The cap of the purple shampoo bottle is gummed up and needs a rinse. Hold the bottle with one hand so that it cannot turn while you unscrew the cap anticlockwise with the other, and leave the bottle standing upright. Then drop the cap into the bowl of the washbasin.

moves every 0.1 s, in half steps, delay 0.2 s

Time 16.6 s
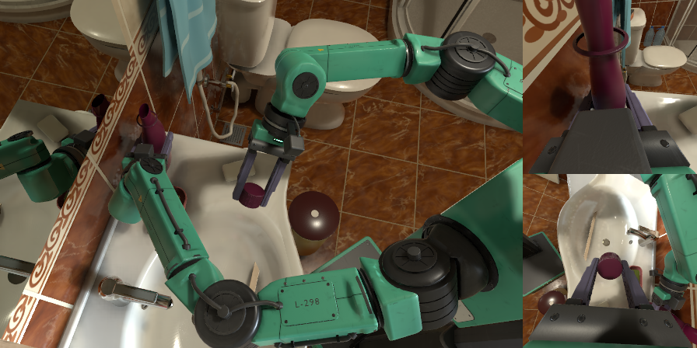C565 R507669317470578445405472513040e595630365 L455700368501550587600500498046e502645265

hold
L504496499500500500500
hold
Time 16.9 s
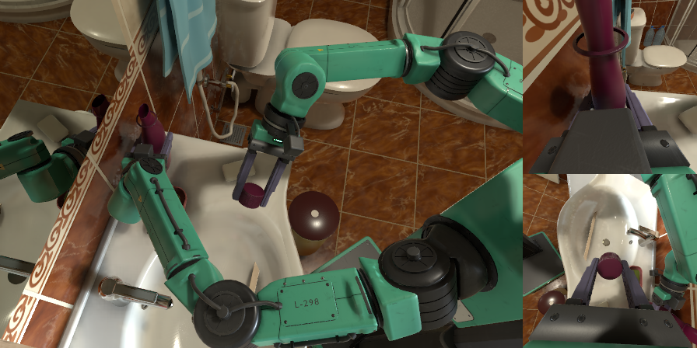C565 R507669317470578445405472513040e595630365 L455700368501550586600500498046e502645264

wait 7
Re495516493
Re494528491
Re496528490
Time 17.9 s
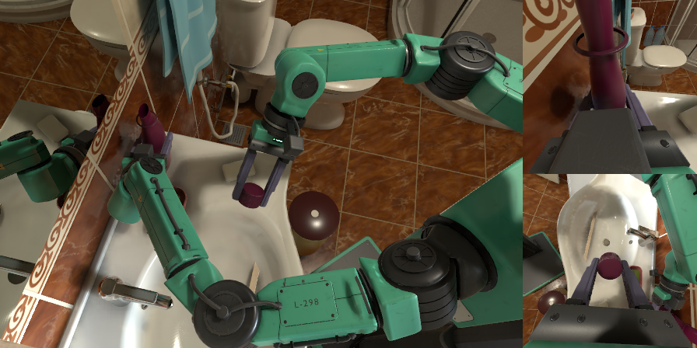C565 R507669317470578445405472513040e595630365 L455700368502550586600500498046e502645264

R503500493498504500500 L504496499500500500514
R499506484494510499500
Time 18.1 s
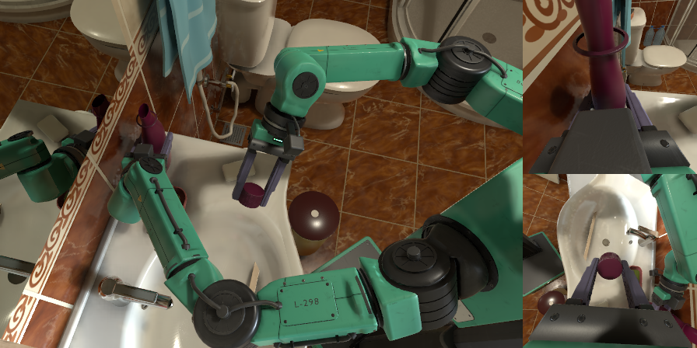C565 R507669317470578445405472513040e595634365 L455700368501550586600500498046e502645264

R494514475490518500500
R488520466486524500500
